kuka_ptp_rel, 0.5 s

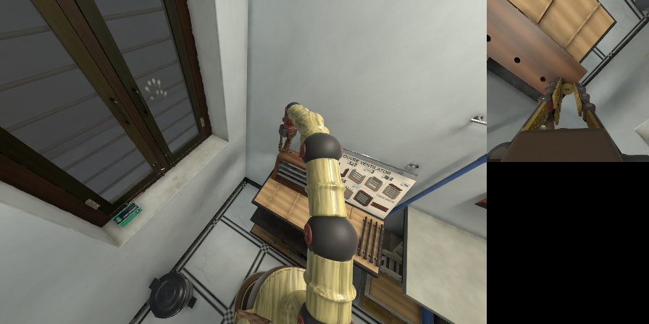R joints -9 52 9 51 0 68 167, 821 125 310, 0 0 -100, -37 93 0, 23. Torso joints 401. Base. Camera 58 210 1057, 62 14 -77, 22 -97 0

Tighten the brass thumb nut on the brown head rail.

PTP_REL {A1 0.03, A2 0.07, A3 -0.03, A4 -0.07, A5 -0.07, A6 0.07, A7 0.06}
GRIP(38.0)
